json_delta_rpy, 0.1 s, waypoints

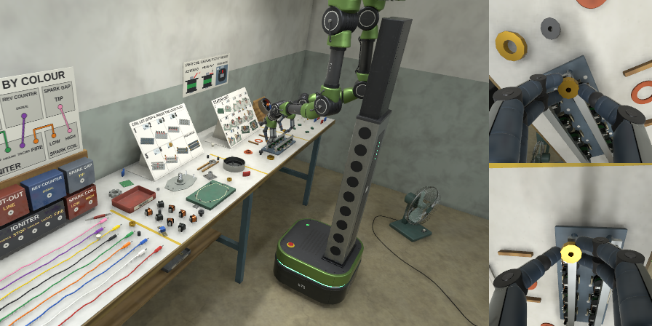R 429 -148 71, 11 -1 -99, -99 -13 -11, 16, tips 0 -19 145, 12 15 146, -12 15 145. L 424 81 71, 0 1 -100, 87 -49 -1, 16, tips 0 17 145, 12 -17 145, -12 -16 146. Base. Camera -473 1907 914, 44 -78 -45, -84 -53 9

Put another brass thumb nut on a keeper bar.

{"right": {"position": {"x": 0.1, "y": -0.2, "z": -0.8}, "grip": 0.02, "thumb": {"thumb_x": 0.0, "thumb_y": 9.0, "thumb_z": -2.9}, "index": {"index_x": 0.0, "index_y": -9.0, "index_z": -3.0}, "middle": {"middle_x": 0.0, "middle_y": -7.5, "middle_z": -2.8}}, "left": {"position": {"x": -0.2, "y": 0.0, "z": -0.2}, "rotation": {"roll": 0.2, "pitch": 0.0, "yaw": 0.0}, "grip": 0.02, "thumb": {"thumb_x": 0.0, "thumb_y": -10.1, "thumb_z": -3.4}, "index": {"index_x": 0.0, "index_y": 9.5, "index_z": -3.6}, "middle": {"middle_x": 0.0, "middle_y": 7.3, "middle_z": -2.1}}, "base": {"forward": 0.0, "left": -0.5, "turn_left": 0.0}}
